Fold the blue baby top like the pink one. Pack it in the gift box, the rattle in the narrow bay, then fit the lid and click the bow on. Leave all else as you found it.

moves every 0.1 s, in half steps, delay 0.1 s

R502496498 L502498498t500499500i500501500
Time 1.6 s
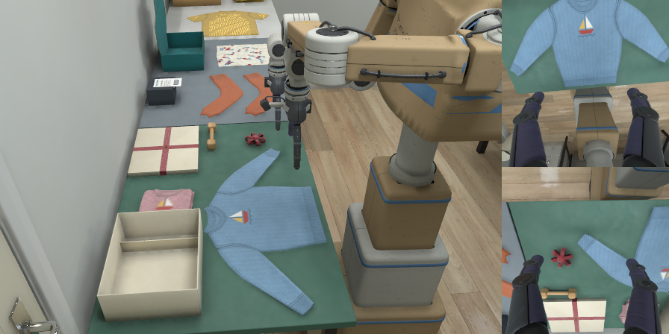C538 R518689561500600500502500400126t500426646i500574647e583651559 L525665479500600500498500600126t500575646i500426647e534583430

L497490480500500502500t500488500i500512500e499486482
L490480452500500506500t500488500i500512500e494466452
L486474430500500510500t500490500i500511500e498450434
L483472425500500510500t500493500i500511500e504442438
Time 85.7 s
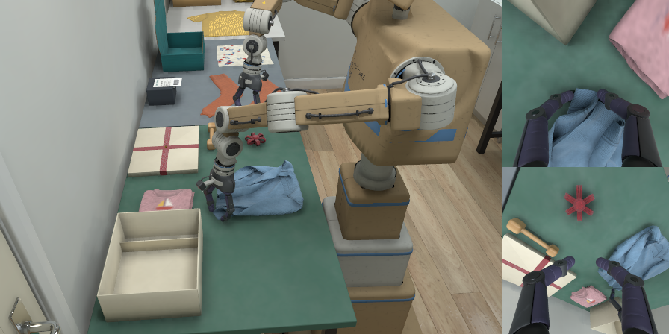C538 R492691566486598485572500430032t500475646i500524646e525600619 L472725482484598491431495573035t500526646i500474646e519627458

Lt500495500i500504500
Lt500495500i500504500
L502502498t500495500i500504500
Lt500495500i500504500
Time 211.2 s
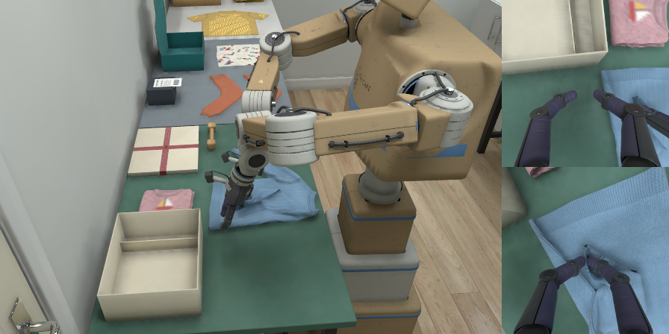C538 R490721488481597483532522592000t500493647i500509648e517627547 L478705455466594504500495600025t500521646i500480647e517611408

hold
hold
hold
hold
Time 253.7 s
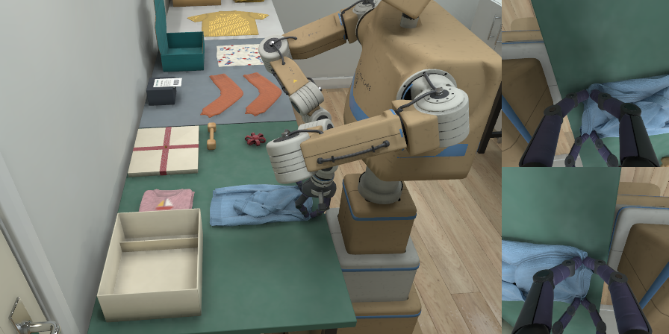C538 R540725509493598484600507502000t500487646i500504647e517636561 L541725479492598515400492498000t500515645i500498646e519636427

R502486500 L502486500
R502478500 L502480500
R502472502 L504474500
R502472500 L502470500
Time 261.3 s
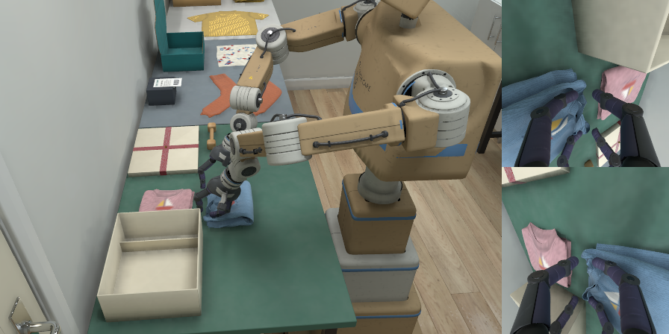C538 R463721506452586483587548501020t500481646i500518646e515628561 L463720478451586514413450499021t500519646i500481646e516626427

R494448506 L496446496500500502500i500501500
R502456506 L502456494i500501500
Ri500499500
hold
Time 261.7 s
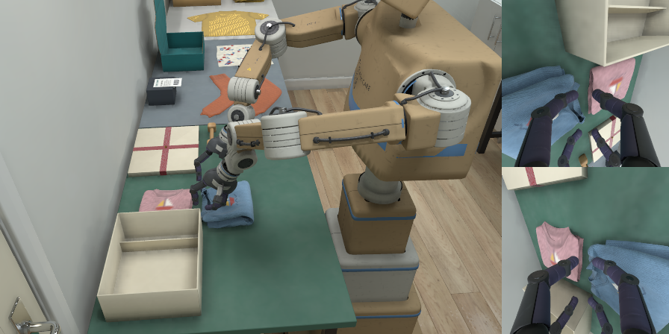C538 R461714507451586482587550501021t500481646i500518647e514624563 L462713478450585514414450499021t500519646i500481647e516621426

hold
hold
L504496500
hold
R514490501500500496500 L514490499500500496500
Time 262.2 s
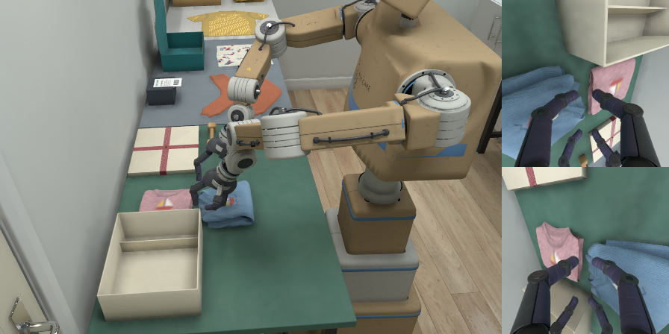C538 R461714507451586483587550501020t500481646i500518647e514624563 L462713478450585514414450499021t500519646i500482647e516621426

R536480505500500490500 L536480499500500488500
R550472506501500484500 L550472498499500484500
R556470504501500480500 L556470498499500482500e498470490
R560476504501500480500 L560476498501500480500e498474490
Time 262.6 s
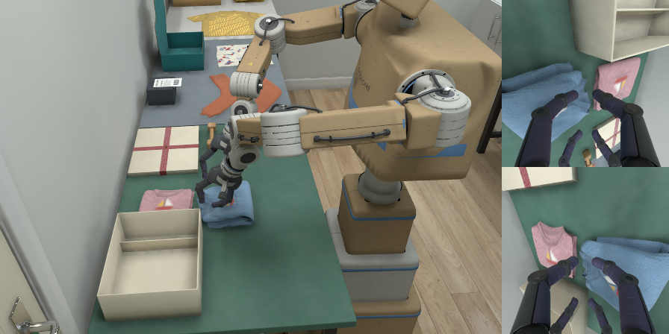C538 R467711508457588483590544501020t500481646i500518647e513621565 L468710478456589514410456499021t500519646i500482647e515618424

R564486504501500478500e498482504 L566488500501500478500
R568494504501500478500 L568496500499500478500
R568494502501500478500 L568496500499500478500
R554500504501500482500 L554498500499500482500
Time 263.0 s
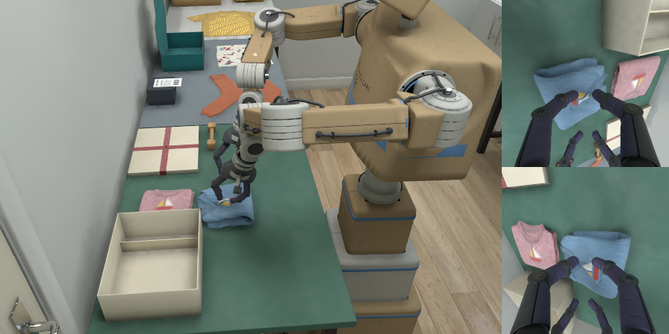C538 R481708508470594483595530501020t500481646i500518647e513617567 L481707477469594515405469499021t500519646i500482647e515613422

R528498501 L528496499500500490500
L508498500
hold
hold
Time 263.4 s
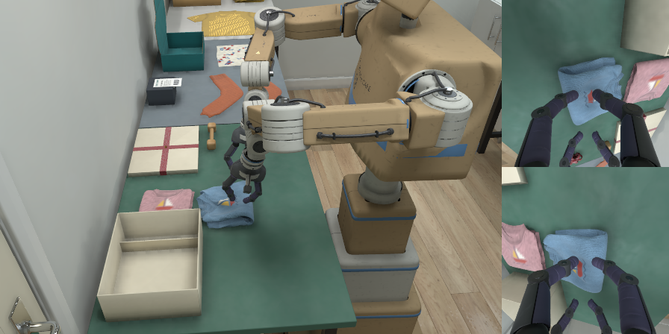C538 R488708508478596483597523501020t500481646i500518647e513618568 L488707477477596515403477499021t500519646i500482647e515613421

hold
R496512500500500496500 L500512502500500496500
R486528497500500492500 L496530504500500492500
R482536497500500490500 L492538504500500490500
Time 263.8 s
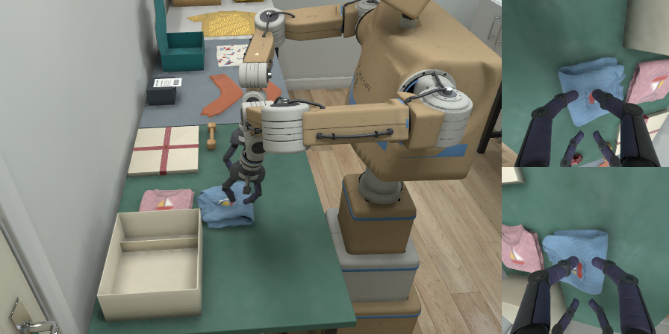C538 R487710508480597483598520501020t500481646i500518647e513618567 L488710478479597514402479499021t500519646i500482647e515614422

R486534497500500492500 L494534504502500492500
R498524498500500494500 L502526502502500494500
R512516500500500496500 L510518500500500496500
R516514499500500496500 L512516500500500496500
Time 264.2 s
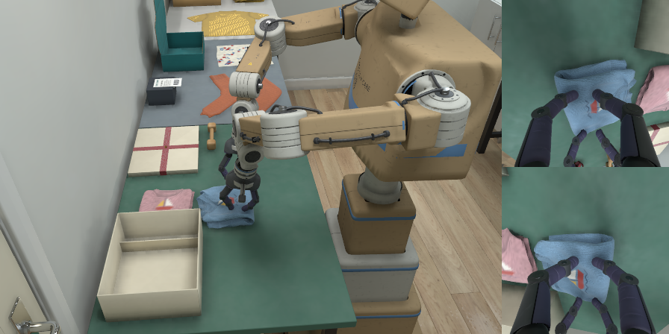C538 R485717508486598483599514501020t500481646i500518647e514623564 L487717478485598515401485499021t500519646i500482647e515620425

R516516501500500496500 L510514500500500496500
R516512501 L510512500
R514508501 L510510500
R514508499 L510508500
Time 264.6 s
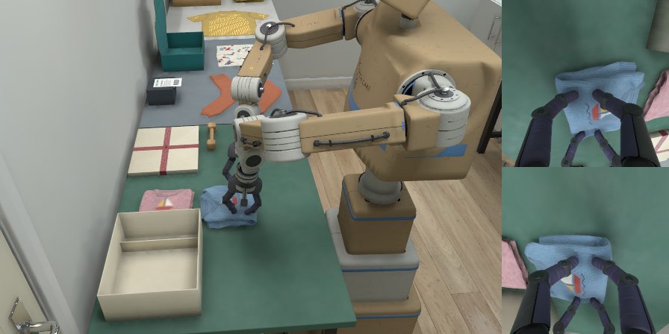C538 R488720508488598483599512501019t500481646i500517647e514626564 L489720478487598515401487499020t500519646i500482646e516622425

R514508499 L510508500
R510504500i500501500
R506498502 L504498500
R502482504i500502500 L502482498
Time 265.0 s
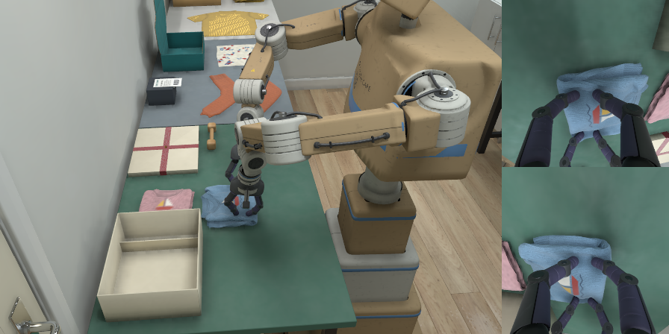C538 R490722508488598483599512501019t500481646i500517646e514627564 L490722478487598515401487499019t500519646i500484646e516623425

R500466504 L502468496i500497501
R500460506i500502500 L500460494i500497501
R498460510 L498462490i500499501
R491476526498500498500i500499500 L489476472502500500500
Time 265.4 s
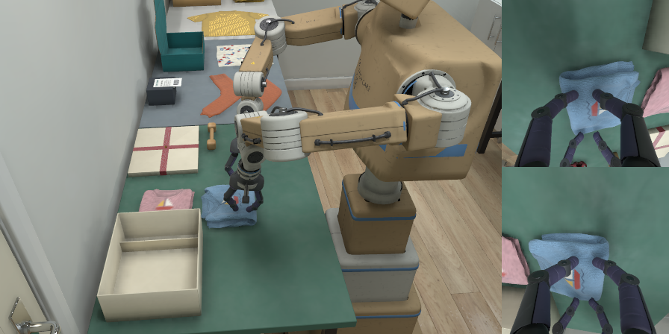C538 R489716509488598483599512501021t500481646i500519647e514623566 L490715477487598515401487499021t500519646i500481647e515620423

R484496545i500499500 L480494455504500500500i500501500
R480504555496498500500 L474502445504500500500
R482504551496498500500 L478502447504500500500
R489500534 L487500466
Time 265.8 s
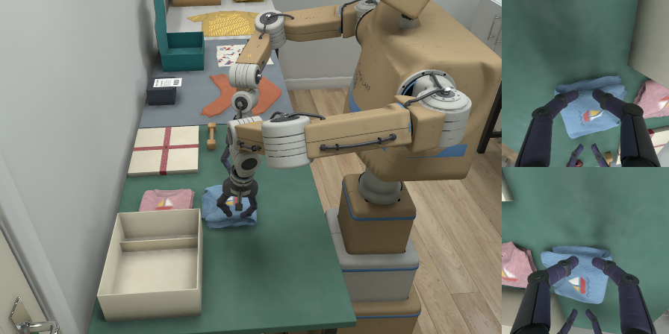C538 R485715518489597481599512502020t500481646i500518646e514622574 L485715468487598517401487499021t500519646i500482647e516618416

R498498512498500500500
hold
R502498500
hold
hold
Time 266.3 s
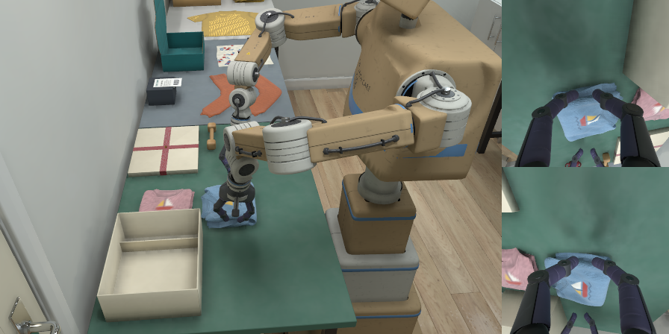C538 R484715521489597480599512502020t500481646i500518646e515622578 L484715465487598518401487499021t500519646i500482647e516618412

R496510500498500494500t500490500i500510500 L492510498504500494500t500503500i500497500
R488522500496500488500 L484522495508500488500
R482528501494500486500 L480528493507500486500t500502500
R484528501494500488500 L482528493506502488500
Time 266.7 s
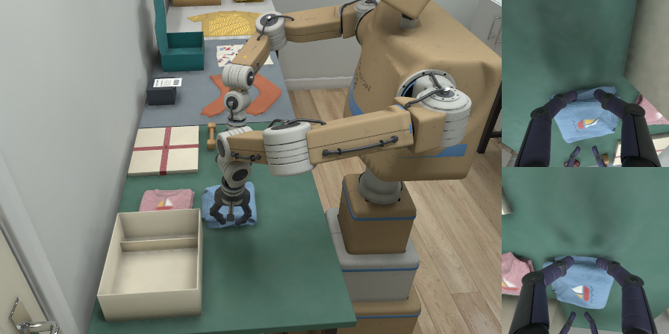C538 R482719521495597478600506502036t500473646i500526647e515624576 L482718465493598521400494498025t500522646i500480647e516620413

R492522498496500494500 L490522498504502494500
R502516498498500498500 L498516500
R504514498 L504514502
R504512498 L504512502
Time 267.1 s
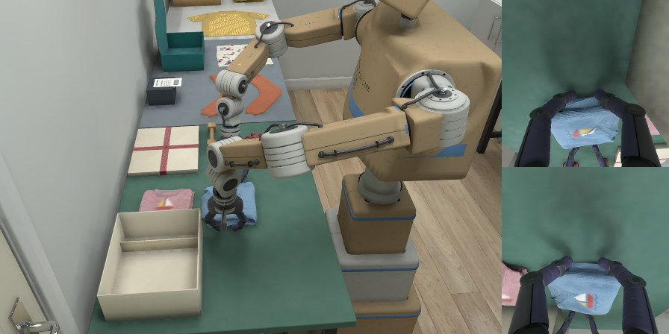C538 R481724520499597475600501502040t500472646i500528647e515628572 L479723464498597523400498499026t500522646i500479647e517625417

R504508490 L502506510
R503502482 L503500516
R503500478 L503500522
R503500478i500502501 L503500522
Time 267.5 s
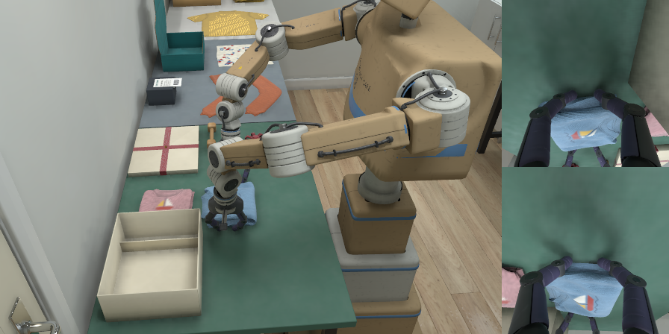C538 R481725518499597475600501502038t500472646i500526646e515629570 L479725467498597523400498499026t500522646i500479647e517626420

R503500478 L503500522i500499500
R503500480 L503500520
R503500486i500503502
L502498504i500498501
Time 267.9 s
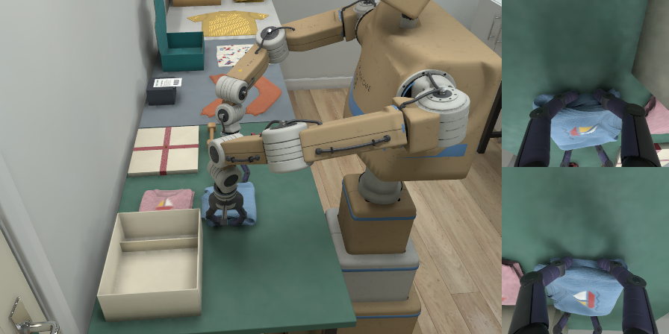C538 R481725514499597475600501502038t500472646i500527646e515629566 L479725471498597523400498499025t500522646i500480646e517627424

hold
Ri500504502 Li500497501
hold
R502498504 L504498494t500505500i500491501
R502496514i500505502 L503494484i500490501
R503486522 L505484476i500490501
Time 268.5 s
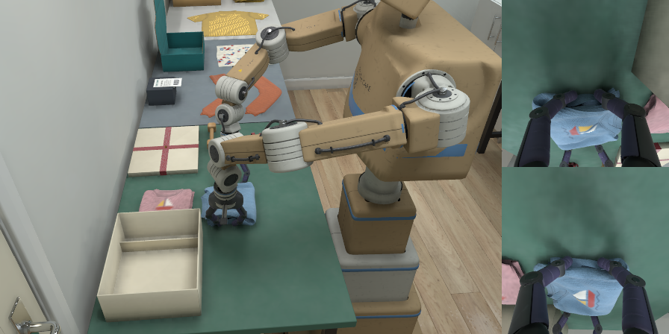C538 R481725514499597475600501502039t500472646i500527647e515629565 L479725471498597523400498499027t500523646i500479646e517627424

R505472522500500504500 L509470480500500502500i500495501
R507460522500500506500i500500499 L511460482500498504500i500501500
R507456522500500506500i500498499e497468534 L511456484500500506500i500503500
R503456530502500506500i500497499 L520458493500500510500i500504499
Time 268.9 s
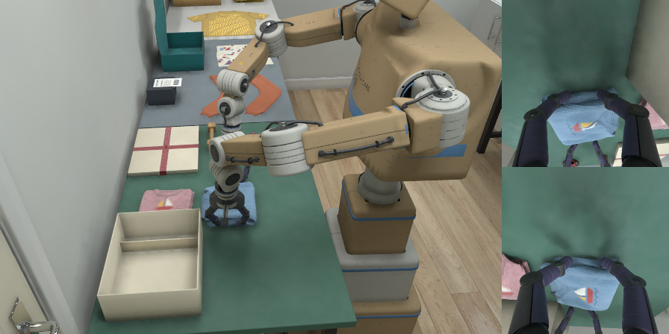C538 R481720518497597475600504502042t500472646i500531648e515626573 L480720467496597523400496499039t500526646i500470647e516623416

R498456550508500512500 L534460507503500516500e503472464
R494454566513502516500 L545458518505502522500e507476460
R494454570515502515500 L549458524505502526500e507484468
R498464554512502512500 L539466519505500520500
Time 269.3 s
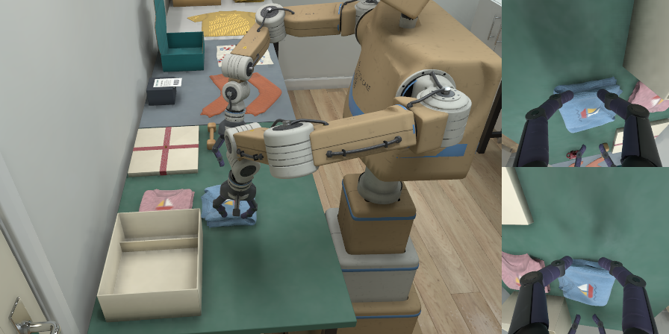C538 R480711528489597480599512501040t500472646i500528647e515618583 L486712468485596525401484499036t500527646i500474646e517617407

R499480526 L520482509502500510500
R500494506
hold
hold
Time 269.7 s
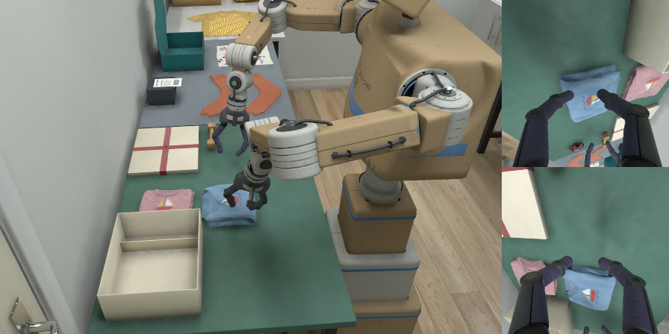C538 R479707535483597485599517501040t500472646i500528647e516614587 L490707470476593527403475499036t500527646i500474646e518616404

L515504531494498500500
L528512565486496502500
L533516581482496505500
L531516579484496505500
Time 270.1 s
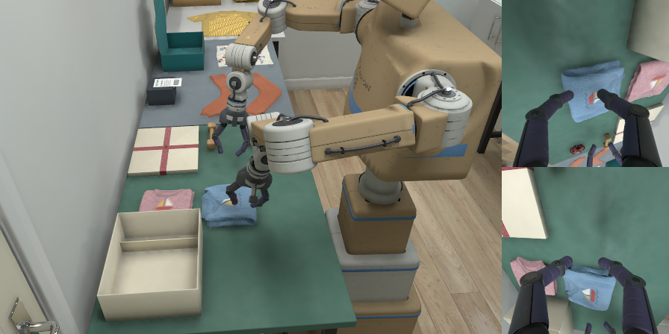C538 R479707535484598485599517501040t500472646i500528647e516614587 L493709476475594522403475499036t500527646i500474646e516617413

L520518559488496504500
L509524538490498502500
L505528526492498500500
L503526524494498500500
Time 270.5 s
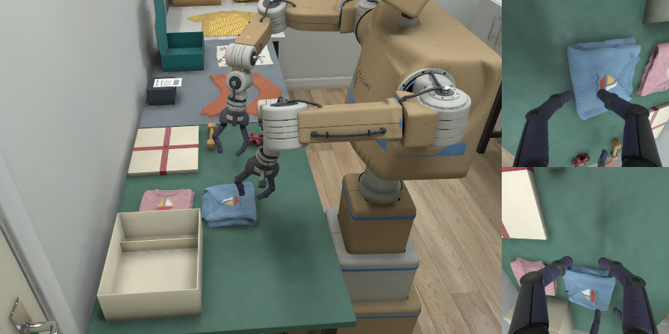C538 R479707536484598485599517501040t500472646i500528647e516614587 L497714489472595512404472499036t500527646i500474646e516620433

L502522514
L500518504
L500516498
L500516496
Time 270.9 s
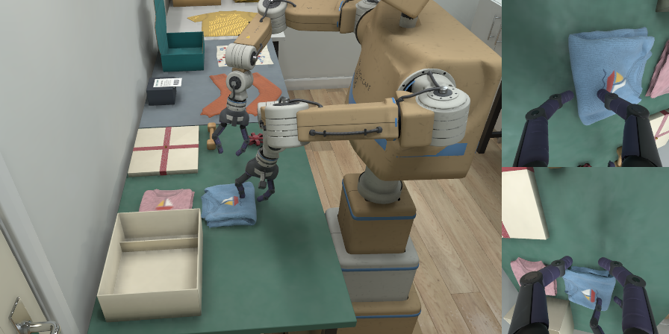C538 R479707536484598485599517501040t500472646i500528647e516614587 L497719493472596509404472499036t500527646i500474646e518624440

L500516496
L500516498
hold
L502502498
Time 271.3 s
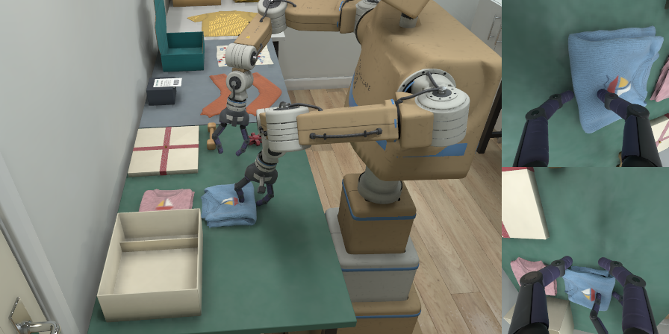C538 R479707535484598485599517501040t500472646i500528647e516614587 L496723492472596509404472499036t500526646i500474646e518627440

Lt500499500i500500501
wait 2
Lt500495500i500504501
hold
Lt500495500i500505500
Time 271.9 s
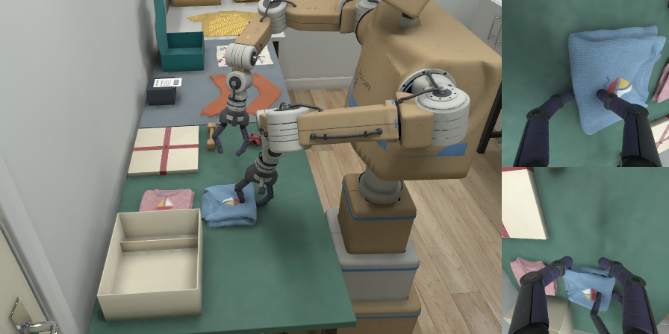C538 R479707535484598485599517501040t500472646i500528647e516614587 L496724493472596509404472499032t500525646i500476646e518627440

L502500498t500495500i500505500
Lt500495500i500505500
Lt500494500i500505500
Lt500494500i500505500
